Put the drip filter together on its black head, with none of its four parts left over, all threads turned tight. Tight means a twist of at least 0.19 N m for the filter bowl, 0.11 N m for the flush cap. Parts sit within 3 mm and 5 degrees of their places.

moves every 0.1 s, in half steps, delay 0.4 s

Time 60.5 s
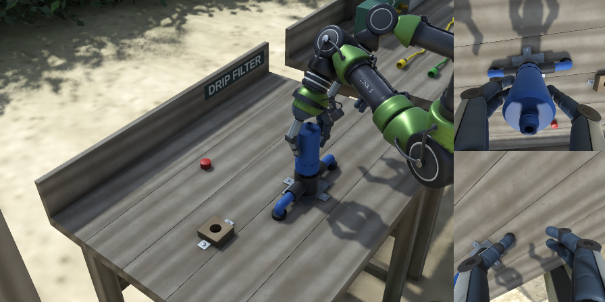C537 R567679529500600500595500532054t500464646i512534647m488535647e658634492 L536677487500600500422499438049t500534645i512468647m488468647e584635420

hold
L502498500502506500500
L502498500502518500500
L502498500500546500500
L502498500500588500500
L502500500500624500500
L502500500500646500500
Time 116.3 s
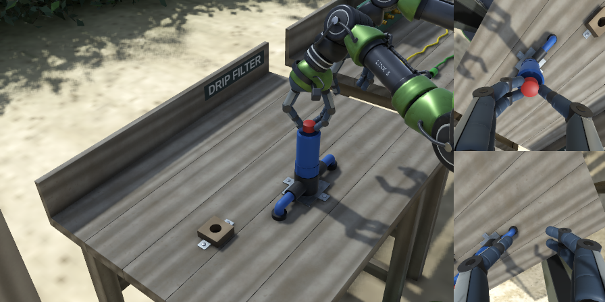C537 R567663529500600500595500532054t500464646i512534647m488535647e658618492 L536662487502600499404502528020t500521644i512484646m488485645e591619406

L500498498502444500500i500497499
L500500498500398500500t500501500
L500498498500366500500t500498500
L500498500500348502500t500498500i500496500m500496500
L500496500501342504500t500500501m500495500
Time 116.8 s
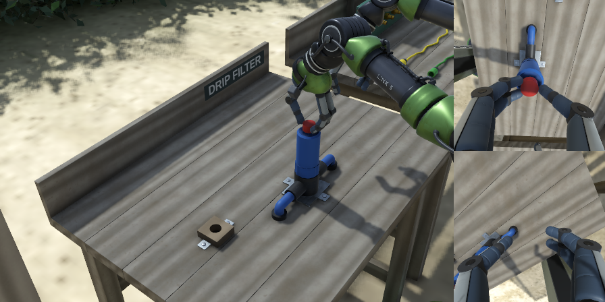C537 R567663529500600500595500532054t500464646i512534647m488535647e658618492 L536661487500600500424500565028t500525644i512480647m488481646e593618403

L500496500499344504500t500498501i500504500m500503501
L500496500499372504500t500491501i500504500m500503501
L500496500500408502500t500493500i500504500m500504500
L502498498500448502500t500495500i500504500m500505500
L502498498t500501499i500504500
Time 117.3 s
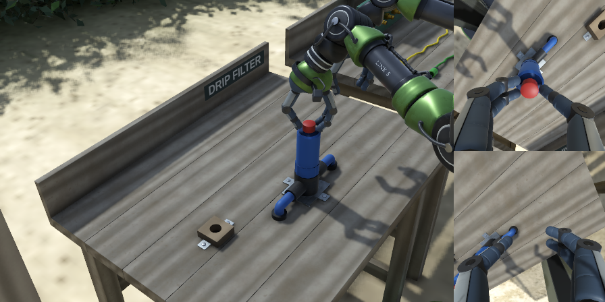C537 R567663529500600500595500532054t500464646i512534647m488535647e658618492 L536662487501600500401501484031t500525645i512476646m488477646e587619413

Lt500495498i500502499m500503499
Lt500488496i500506498m500506497
Lt500482493i500510496m500510495
Lt500482493i500511496m500511496
L502498498500502498500
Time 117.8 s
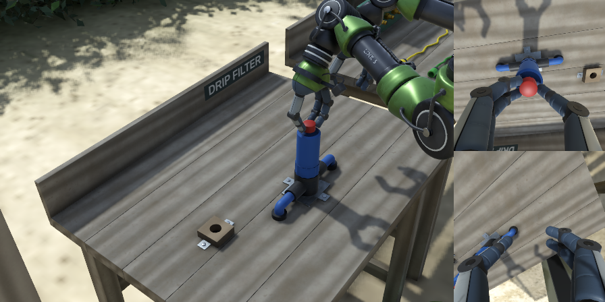C537 R567663529500600500595500532054t500464646i512534647m488535647e658618492 L536661487499600500421500438023t500521646i512481647m488482647e584619420

L504498499500512500500t500484494
L504498499500528500500
L504498499500568500500
L504498501500606500500
L504498501500638500500
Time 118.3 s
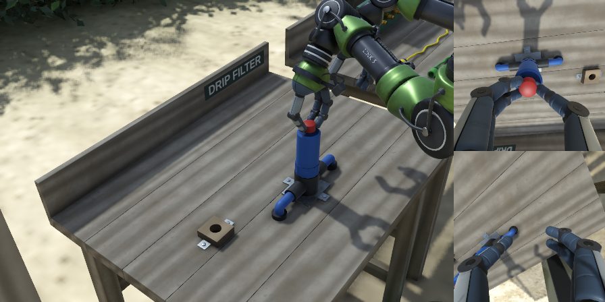C537 R567663529500600500595500532054t500464646i512534647m488535647e658618492 L535661487500600500421500438020t500518645i512482646m488482646e584619420

L504498501500654500500
L504498499500660500500
L504498499502656502500t500488496i500508497m500508497
L502496498504626503500t500496499i500503499m500503499
L502496498503588505500t500501500i500499500m500499500
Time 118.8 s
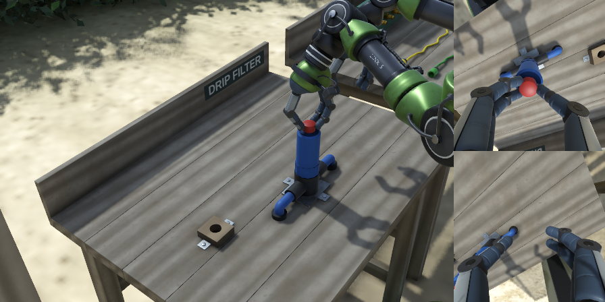C537 R567663529500600500595500532054t500464646i512534647m488535647e658618492 L535662487501600500401501487019t500519645i512482646m488483646e588619410

L502496498504540503500t500502500i500497500m500498500
L502498500502498502500t500502499i500496500m500496500
L500498498502444500500t500503499i500496500m500495500
L500500498500398500500
L500498498502366500500t500502500
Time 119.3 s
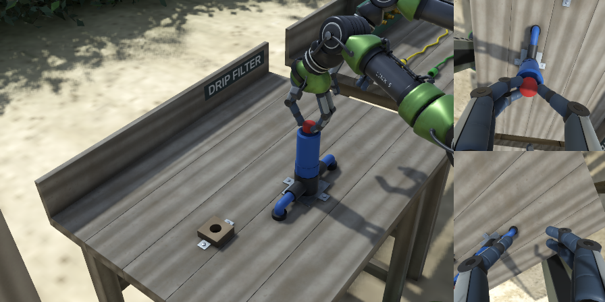C537 R567663529500600500595500532054t500464646i512534647m488535647e658618492 L536661488500600499424501565022t500521645i512481646m488482646e593618403

L500498500502348502500
L500496500501342504500
L500496500499344504500t500497500i500503500m500503500
L500496500500374502500t500491500i500504500m500504500
L500498500500410502500m500504500
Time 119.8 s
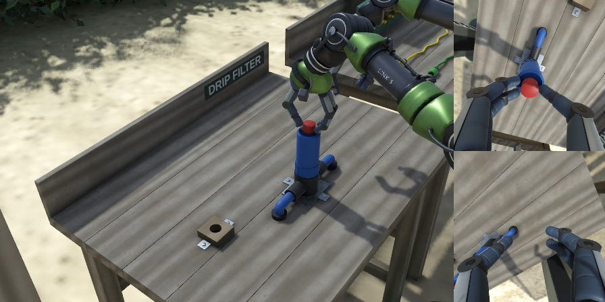C537 R567663529500600500595500532054t500464646i512534647m488535647e658618492 L536662487501600499403501525030t500524645i512477646m488477646e590619408

L500498498498460500500t500501500i500504500m500504500
L502498498498504500500t500503500i500504500m500504500
L504498499498558500500t500499500i500499500m500499500
L502500498500604500500t500491498i500504499m500504499
L502500498500636500500t500485495i500508497m500508497
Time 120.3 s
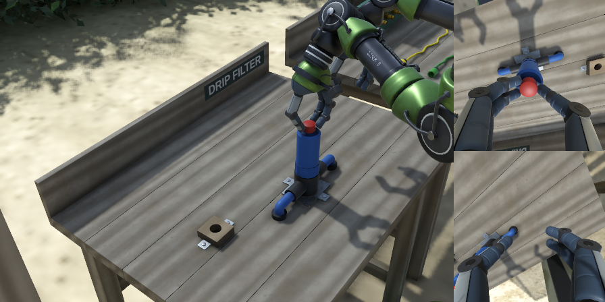C537 R567663529500600500595500532054t500464646i512534647m488535647e658618492 L535661487500600501417500444023t500520646i512480646m488480646e585619419

L502500500502652500500t500484494i500510496m500510496
L502498500502658500500t500484494i500510497m500511496
L502498500502654502500t500488496i500507498m500508498
L502496500504626503500t500496499i500502500m500502500
L502496500504588503500t500501500i500499500m500499500
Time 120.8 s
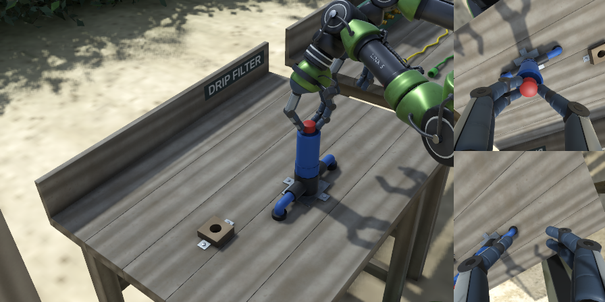C537 R567663529500600500595500532054t500464646i512534647m488535647e658618492 L536662487501600499401501488021t500519645i512482646m488482646e588619410

L502496500504540503500t500502500i500497500m500497500
L502498500504498503500t500503500i500496500m500496500
L502498498502444500500t500503500i500496500m500496500
L502500498500398500500t500503500
L500498498500364500500i500498500m500498500
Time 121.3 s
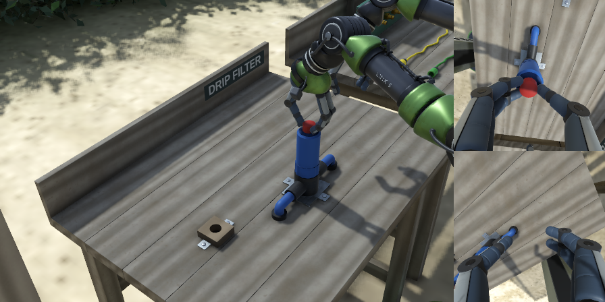C537 R567663529500600500595500532054t500464646i512534647m488535647e658618492 L536662487500600499425501566023t500521645i512481646m488481646e593618403

L500498500500348502500m500498500
L498496500502340502500t500501500i500499500
L500496500501344504500t500496500i500503500m500504500
L500496500499372504500i500504500m500506500
L500496498498410502500t500495500m500504500
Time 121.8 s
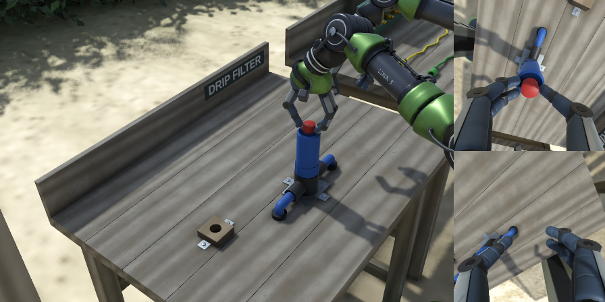C537 R567663529500600500595500532054t500464646i512534647m488535647e658618492 L536662487501600499403501525031t500525645i512477646m488477646e590619408

L500498498498448502500t500495500i500504500m500505500
Lt500501500i500504500m500505500
L502498498500490500500t500499500i500499500m500501500
Lt500493498i500504499m500504499
Lt500486495i500508497m500508497
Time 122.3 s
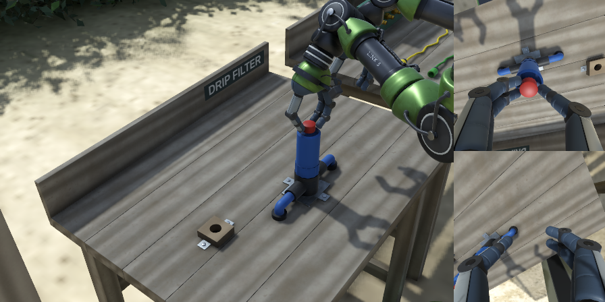C537 R567663529500600500595500532054t500464646i512534647m488535647e658618492 L536662487500600500417500444024t500521646i512480646m488480646e584619419

Lt500483493i500512496m500512495
L502500498500502500500
L502498498500512500500m500513495
L502498498500530500500i500512496m500512496
L502498500500568500500
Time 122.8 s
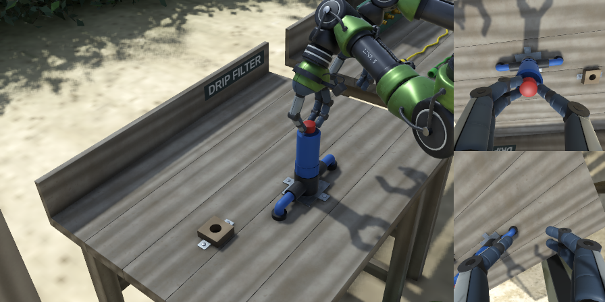C537 R567663529500600500595500532054t500464646i512534647m488535647e658618492 L536662487500600500422500438021t500519645i512482646m488481647e584619420

L502498500500606500500
L504498501500636500500
L504498501500652500500
L504498501502658502500
L502498498502654502500t500488496i500508497m500509497
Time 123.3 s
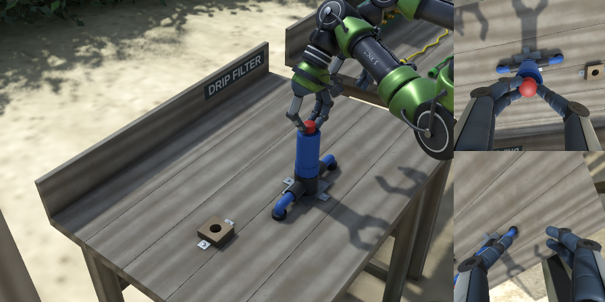C537 R567663529500600500595500532054t500464646i512534647m488535647e658618492 L535662487500600500411500454020t500519645i512482646m488482646e586619416

L502498498504626503500t500496499i500503499m500503499
L502498500504588503500t500501500i500499500m500499500
L500498500504540503500t500502500i500498500m500497500
L500498500502498502500t500503500i500496500m500496500
L500498498502444500500t500503500i500496500m500496500
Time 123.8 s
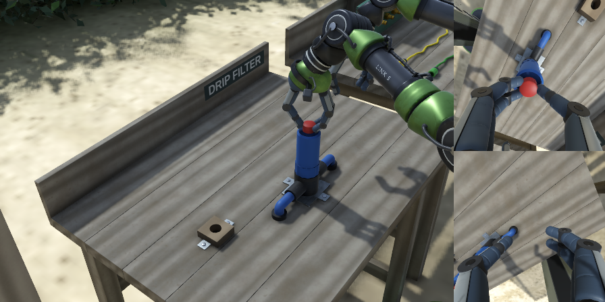C537 R567663529500600500595500532054t500464646i512534647m488535647e658618492 L536662488501600499412502547020t500519645i512482646m488483646e592619404

L500500498500398500500
L502500498500364500500m500497500
L500498500500348502500t500501500i500498500
L500496500501340504500t500501500
L500496500501344504500t500497500i500503500m500504500
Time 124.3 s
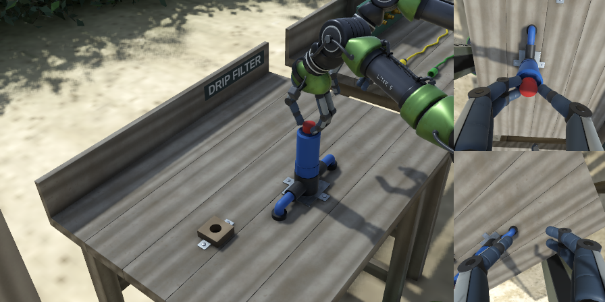C537 R567663529500600500595500532054t500464646i512534647m488535647e658618492 L536662487500600500418500557028t500523645i512478646m488478646e592619404

L500496498499372504500t500496500i500510500m500509500
L500496498500412502500t500496500m500504500
L500496498498460500500t500496500i500504500m500504500
L500498498500504500500t500498499
L500498498500556500500t500492497i500505498m500506498
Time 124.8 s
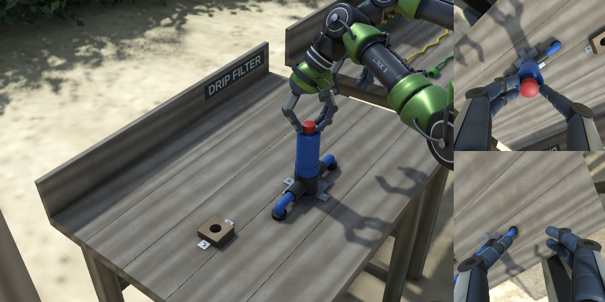C537 R567663529500600500595500532054t500464646i512534647m488535647e658618492 L536662487500600501406501465029t500523645i512477646m488478646e586619416

L502500500500602500500t500489496i500508497m500508497
L502500500500636500500i500509496m500508497
L502498500500652500500t500489496i500510496m500508497
L502498500500658502500t500488496i500511497m500509498
L502498500502654502500t500490497i500508498m500507498
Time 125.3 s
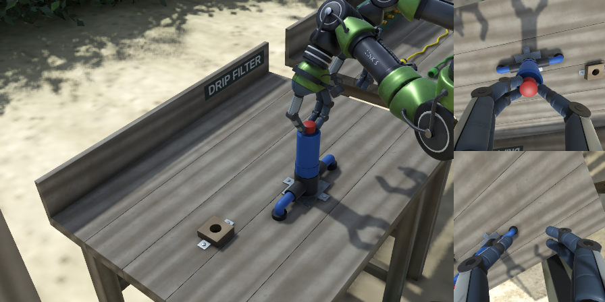C537 R567663529500600500595500532054t500464646i512534647m488535647e658618492 L536662487500600500411500454021t500520645i512481647m488482646e586619416

L500496500504626503500t500497499i500503499m500502499
L500496500504588503500t500501500i500499500m500499500
L500498500504540503500t500502500i500497500m500497500
L500498500504498503500t500503500i500497500m500497500
L500498498502444500500t500503500i500497500m500497500
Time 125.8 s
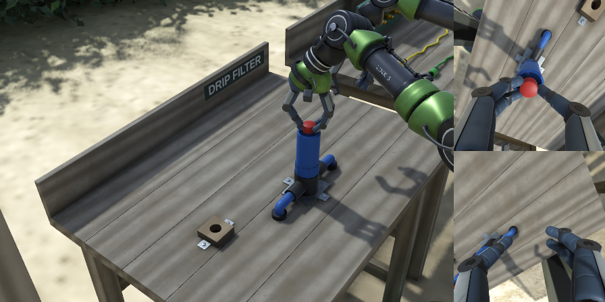C537 R567663529500600500595500532054t500464646i512534647m488535647e658618492 L536662487501600498416502554021t500520645i512482646m488483646e592619404

L501500496500398500500t500501500m500497500
L502500498500364500500t500501500i500497500m500497500
L500498500500348502500t500501500m500497500
L500496500502340502500
L500496500501344504500t500497501i500505500m500504500
